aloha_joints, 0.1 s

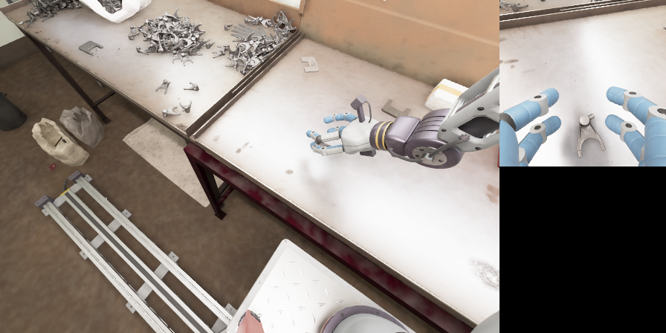R joints -16 29 139 109 44 -75, 696 284 818, 17 74 -65, 98 -22 0, 53, tips 18 -34 146, 18 35 147, -18 35 147, -18 -35 147. Torso joints 309. Base. Camera 294 229 1264, 39 29 -87, 60 -80 0
[-0.281, 0.504, 2.430, 1.897, 0.773, -1.314, 0.42, 0.018, -0.034, 0.146, 0.018, 0.035, 0.147, -0.018, 0.035, 0.147, -0.018, -0.035, 0.147, 0.309, 0.000, 0.000, 0.000]

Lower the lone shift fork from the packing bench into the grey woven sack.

[-0.292, 0.554, 2.416, 1.943, 0.783, -1.363, 0.34, 0.018, -0.027, 0.145, 0.018, 0.024, 0.145, -0.018, 0.024, 0.145, -0.018, -0.024, 0.145, 0.309, 0.000, 0.000, 0.000]
